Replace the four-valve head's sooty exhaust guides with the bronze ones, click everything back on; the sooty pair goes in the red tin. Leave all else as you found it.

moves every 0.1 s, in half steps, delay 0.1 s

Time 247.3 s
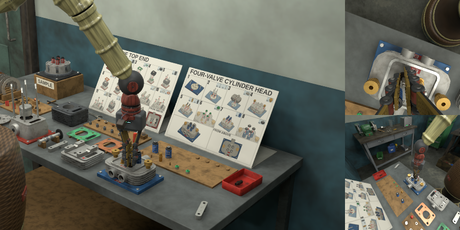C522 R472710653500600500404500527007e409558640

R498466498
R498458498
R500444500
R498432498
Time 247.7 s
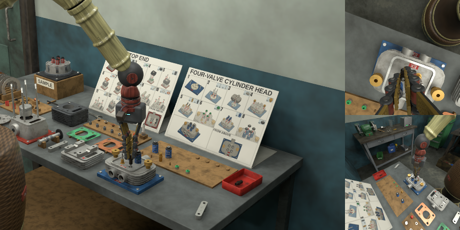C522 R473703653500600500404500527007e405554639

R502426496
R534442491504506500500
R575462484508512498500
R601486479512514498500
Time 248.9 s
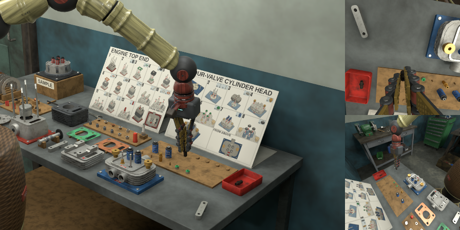C522 R521693644507599515412499547007e425566630

R605512479510516490500
R605512479510514490500
R603514479510514490500
R597514483508516490500
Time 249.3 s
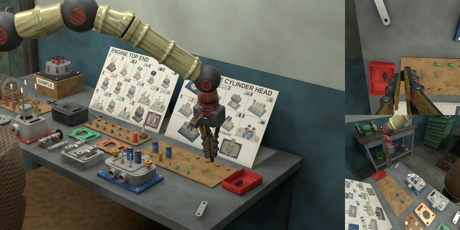C522 R542696641513597521417499556007e436580627

R584514487508516490500
R566510490508516490500
R546508492508514490500
R524502497
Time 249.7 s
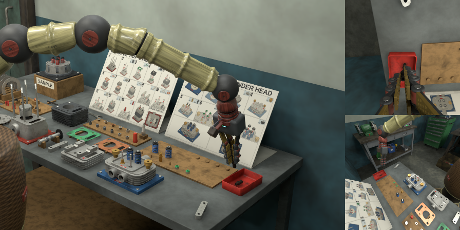C522 R559700638520595525423499564007e445594624

R508496498502504496500
hold
R496496500
hold
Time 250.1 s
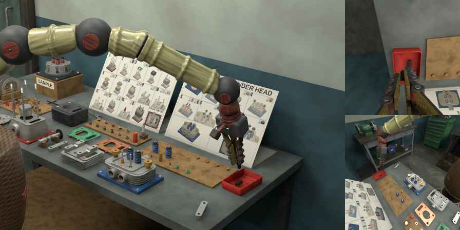C522 R561700638523594526425500566007e446596623

hold
hold
R496496502
hold
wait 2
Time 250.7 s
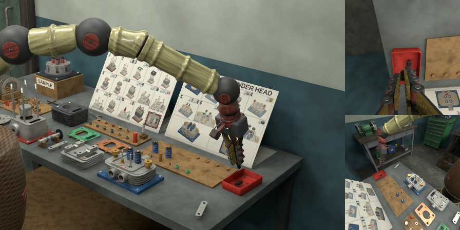C522 R561700638523594525425500566007e446596623

R502516506
R510538514500502500500
R515560523
R519562525
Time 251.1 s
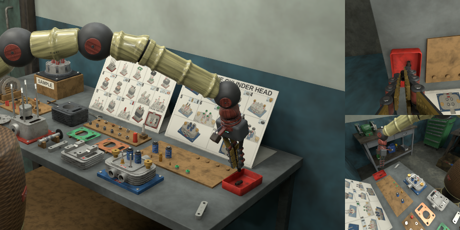C522 R562706640522594525426499567007e447599624

R515558523
R511550518
R508536514
R506524510
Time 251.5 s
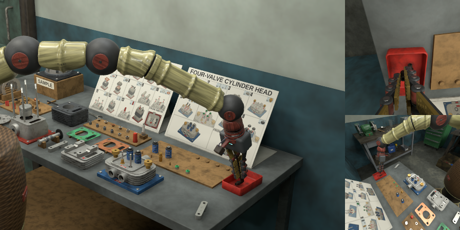C522 R566718645522594525426500567007e451611626

R504516506
R502510504
hold
hold
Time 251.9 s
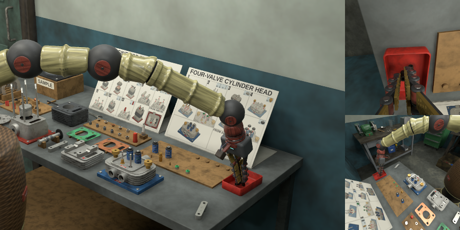C522 R567722646523594525426500567007e453616627

R496496498
hold
hold
hold
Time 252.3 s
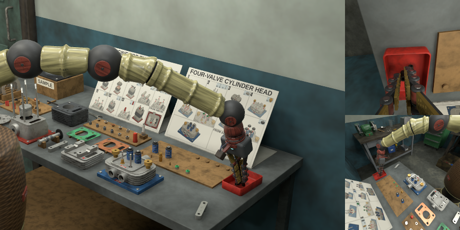C522 R567722646523594525426500567007e453616628

R496500498
R496502498
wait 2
R496502498500500500515
hold
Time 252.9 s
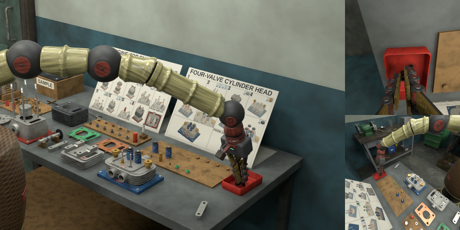C522 R567722646523594525426500567007e453617627

hold
hold
hold
hold
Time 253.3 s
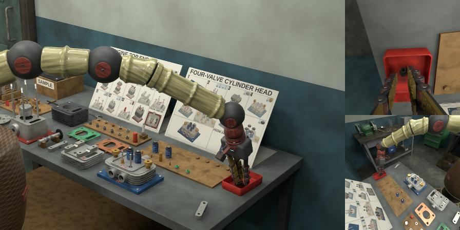C522 R567723646523594525426500567022e453617627

R492488498
R490478494
R486460486
R481442477
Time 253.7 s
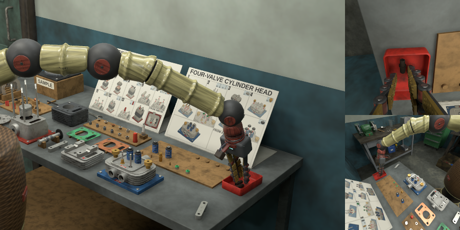C522 R566720645523594525426500567022e452615627

R462438491498500502500
R433452518496498506500
R410470547492498508500
R402482563490498510500
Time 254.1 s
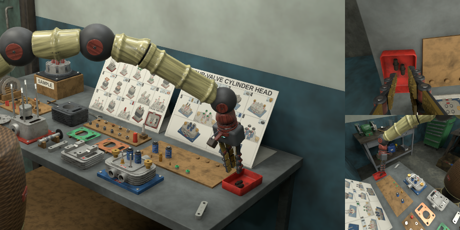C522 R557710646521595524425500567022e447601627

R402488567490498510500
R402492567490496510500
R404494565490496510500
R404496567490496512500
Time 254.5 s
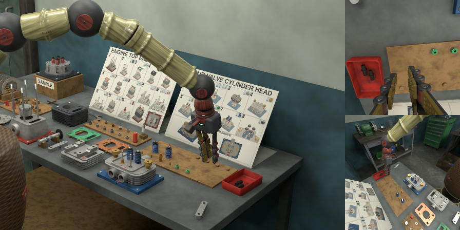C522 R538708659516597517424501565022e438585636

R406498567492498512500
R404500569492498510500
R406500567492498510500
R406502569490496510500
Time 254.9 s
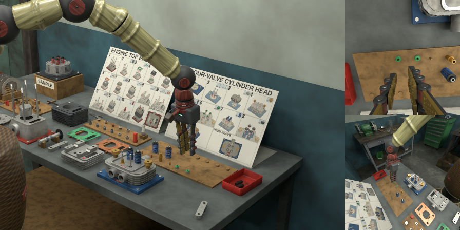C522 R519709673510599511423501564022e430577645

R412504563490496510500
R418508557490498510500
R434512546492498510500
R451518534492498510500
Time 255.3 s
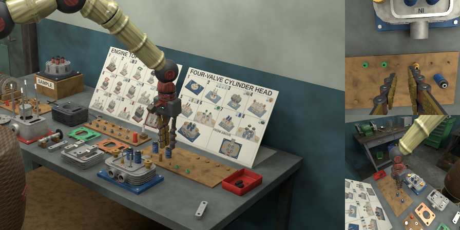C522 R502710686504600504422501563022e424572654

R471514519494498508500
R486506508
hold
R496494498500500500500
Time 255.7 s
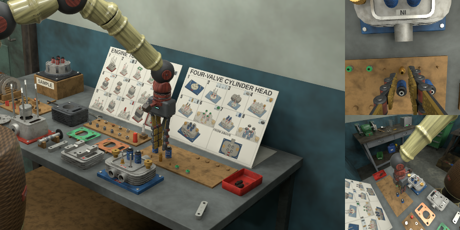C522 R497713690500600500421500562022e423574659

hold
R498496498
hold
hold
R500496496
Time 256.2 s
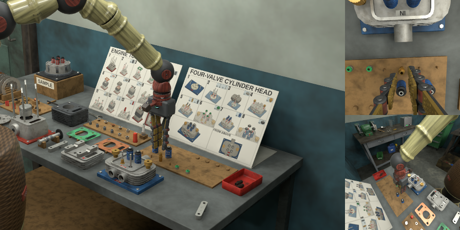C522 R497713690500600500421500562022e423574659

hold
hold
hold
R498512496
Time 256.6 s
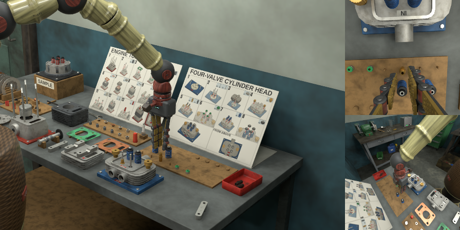C522 R497713690500600500421500562022e423574659

R500528496
R498534496
R500524498
R498514498
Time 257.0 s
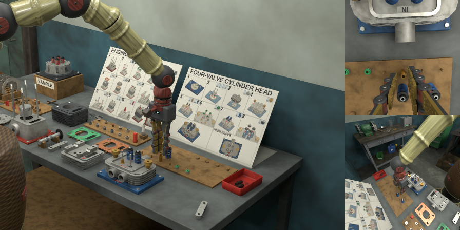C522 R498718689500600500421500562022e425577659

R498506498
hold
hold
hold
R498496498500500500478
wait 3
